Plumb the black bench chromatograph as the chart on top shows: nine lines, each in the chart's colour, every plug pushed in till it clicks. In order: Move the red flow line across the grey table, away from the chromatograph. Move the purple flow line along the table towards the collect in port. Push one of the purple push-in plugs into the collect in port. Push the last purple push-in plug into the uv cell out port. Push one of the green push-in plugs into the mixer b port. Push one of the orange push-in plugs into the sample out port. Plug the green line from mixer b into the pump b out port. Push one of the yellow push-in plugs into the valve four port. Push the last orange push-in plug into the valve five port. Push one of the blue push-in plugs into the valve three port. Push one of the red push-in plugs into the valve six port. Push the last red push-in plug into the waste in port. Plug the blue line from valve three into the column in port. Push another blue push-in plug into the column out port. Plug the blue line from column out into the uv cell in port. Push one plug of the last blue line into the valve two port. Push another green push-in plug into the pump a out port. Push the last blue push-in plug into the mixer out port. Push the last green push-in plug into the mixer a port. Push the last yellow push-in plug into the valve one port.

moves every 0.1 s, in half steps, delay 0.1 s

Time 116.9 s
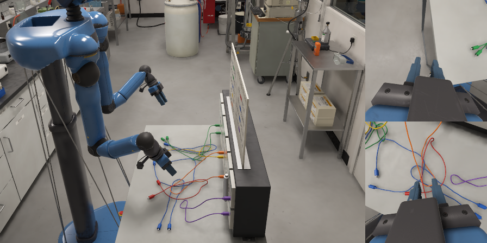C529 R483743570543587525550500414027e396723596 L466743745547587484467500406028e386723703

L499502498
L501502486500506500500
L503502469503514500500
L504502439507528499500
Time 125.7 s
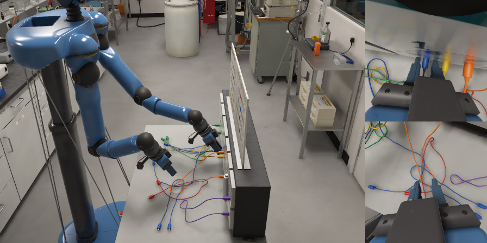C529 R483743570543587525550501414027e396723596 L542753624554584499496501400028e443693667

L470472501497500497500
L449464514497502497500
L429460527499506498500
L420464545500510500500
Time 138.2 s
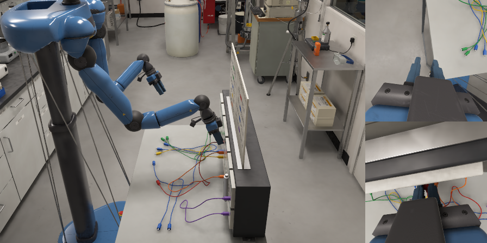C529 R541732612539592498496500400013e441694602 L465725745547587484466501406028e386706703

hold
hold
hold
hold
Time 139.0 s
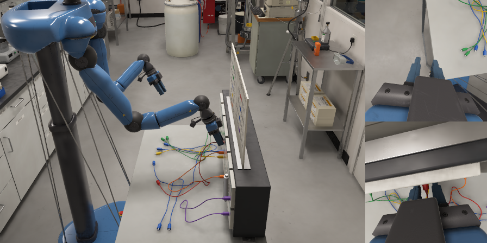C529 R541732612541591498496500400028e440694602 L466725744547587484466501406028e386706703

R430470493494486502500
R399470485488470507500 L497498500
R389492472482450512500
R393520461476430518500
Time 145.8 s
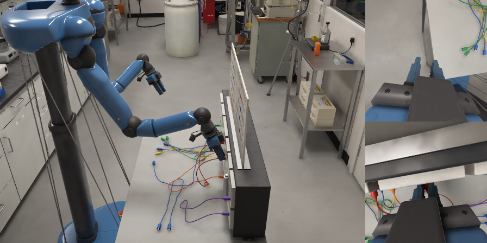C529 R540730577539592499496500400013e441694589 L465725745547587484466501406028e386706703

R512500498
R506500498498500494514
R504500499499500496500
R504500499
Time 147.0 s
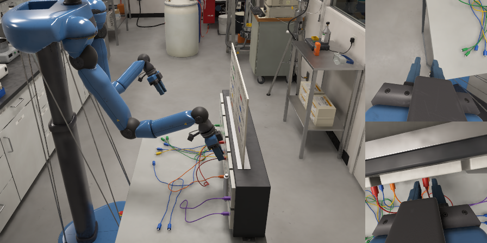C529 R537728577541591498496500400027e437696590 L466725744547587484466501406028e386706703

R393494546499458506500
R388524566501438507500
R393544575504428507500
R396554578507424505500
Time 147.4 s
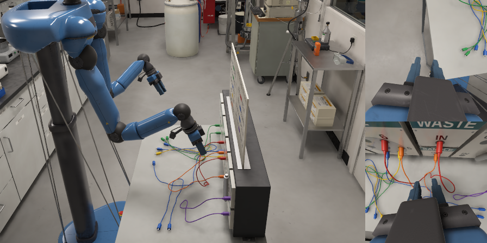C529 R515727586537592510526500403027e420703592 L466725745547587484466501406028e386706703

R396556578510422502500
R395554576510422500500
R392554576515424496500
R389552576519426495500
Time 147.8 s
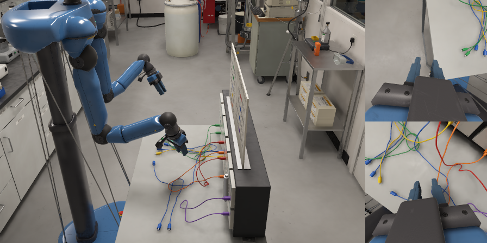C529 R492739603523592533575505434027e402706595 L466725745547587484466501406028e386706703

R390550575522430492500
R395550571524434488500
R409548559524444488500
R428544544521456491500
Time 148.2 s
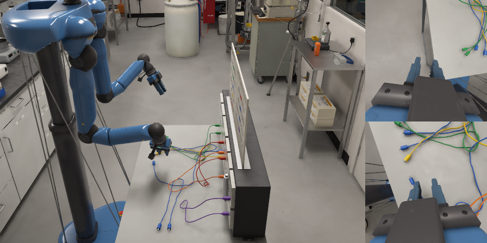C529 R468750619505584554598505483027e386705597 L466725745547587484466501406028e386706703

R453538528515472493500
R476530515507486496500
R491516505
hold
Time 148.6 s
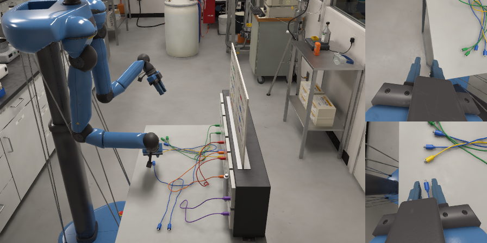C529 R457759626496577564600500507027e380704598 L466725745547587484466501406028e386706703

R499500498500500500500
hold
R500500500
R500502500
R500514500
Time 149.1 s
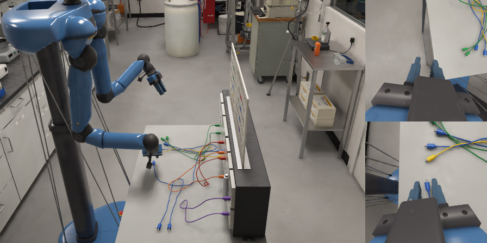C529 R456760626496577564600500507027e380704598 L466725745547587484466501406028e386706703

R498528501501498502500
R498538501
R500538500
R502532499
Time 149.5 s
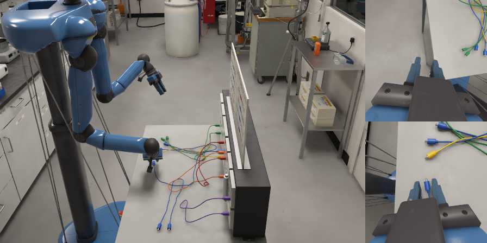C529 R456766627494576564600501508027e382705598 L466725745547587484466501406028e386706703

R500522500500500497472
R500512500
R497504500500500500500
hold
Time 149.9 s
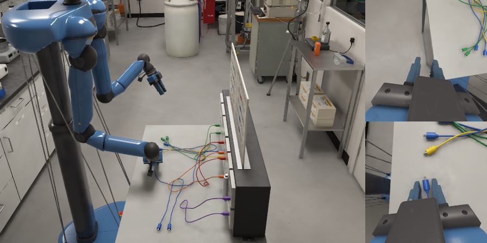C529 R456771626495576565600500508027e383705598 L466725745547587484466501406028e386706703

hold
hold
R503496500
R503480500
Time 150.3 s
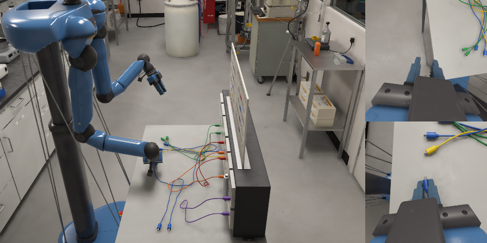C529 R456770626495576564600500508013e382705598 L466725745547587484466501406028e386706703

R504458499500502500500
R521432485499512498500
R548414463495524497500
R576430435491540495500
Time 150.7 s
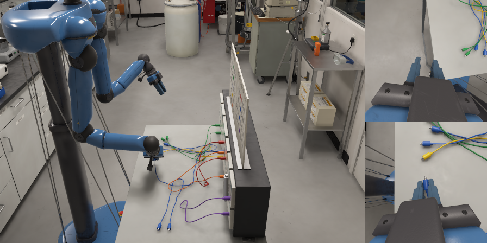C529 R460759624500577564600499501013e381704598 L466725745547587484466501406028e386706703

R598456409488556492500
R602472388488564492500
R594480376488566492500
R580484367490566490500
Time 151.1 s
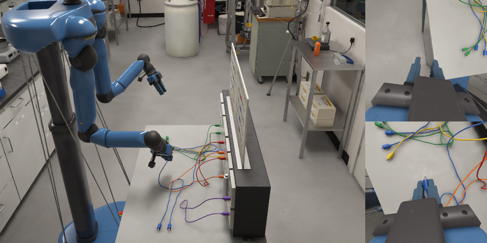C529 R480749603529581551591492460013e387705599 L466725745547587484466501406028e386706703

R568486359490566490500
R555488353490566490500
R547490350491566492500
R536492346492568491500
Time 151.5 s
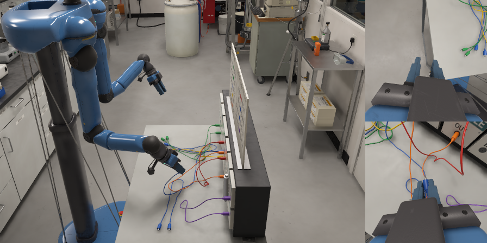C529 R495746572554581524561483422013e393706598 L466725745547587484466501406028e386706703

R531494345492568491500
R538502355492568491500
R555512377494566489500
R585524449495546491500
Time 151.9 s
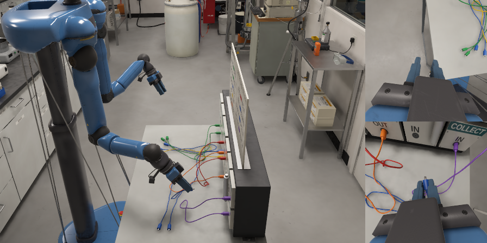C529 R503746539563577490514477404013e401706593 L466725745547587484466501406028e386706703

R610532523496524495500
R607534567497510497500
R591530583
R563522567
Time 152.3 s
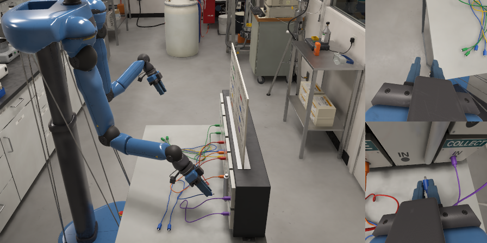C529 R525753545563574478496475403013e413704588 L466725744547587484466501406028e386706703

R538512544
R518506522
hold
hold
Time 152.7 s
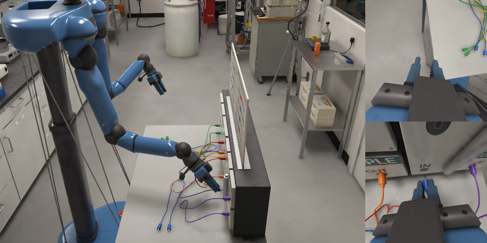C529 R533755553563574478496475403013e420703589 L466725745547587484466501406028e386706703

hold
R506500501499500498500
R513500500497500497500
R516500500
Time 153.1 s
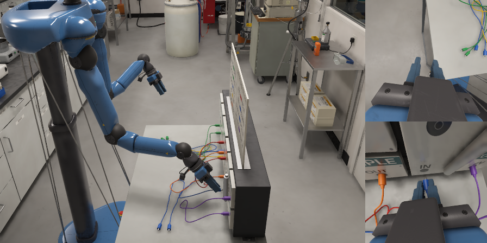C529 R534755553564574478496474403013e420702589 L466725745547587484466501406028e386706703

R517498499
R519498498
R520498499500502503500
R523498499501502504500
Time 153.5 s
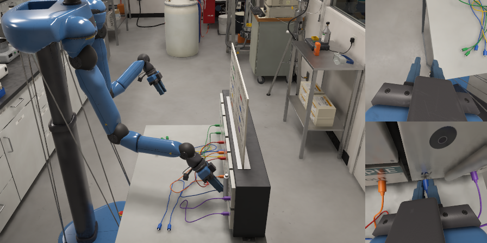C529 R538755553564573477496474404013e423701588 L466725745547587484466501406028e386706703

R527498498501500504500
R524498498
hold
hold
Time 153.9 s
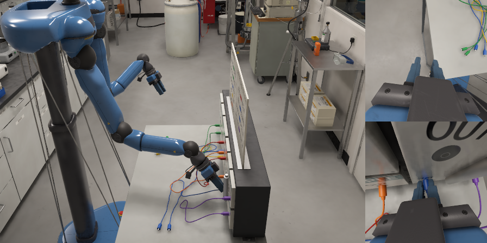C529 R539755553561576477496474403013e428700587 L465725745547587484466501406028e386706703

R514498499499500496500
hold
hold
R509498498
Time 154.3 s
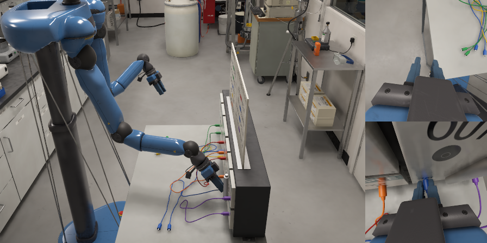C529 R539755553561576477496474404013e428700587 L465725745547587484466501406028e386706703

R502500499500498497515
R500500500500500497500
hold
hold
